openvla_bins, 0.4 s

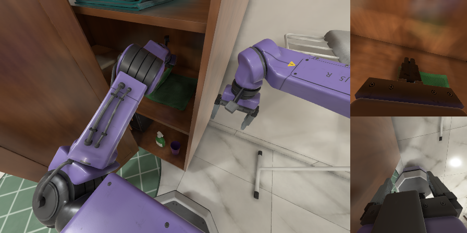R 191 11 447, 0 65 76, 88 35 -30, 94. L -10 -339 771, 27 -25 93, 93 31 -19, 4. Camera 1018, 0 -65 -76

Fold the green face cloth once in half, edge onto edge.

128 128 128 128 128 128 255 163 135 121 128 139 133 10
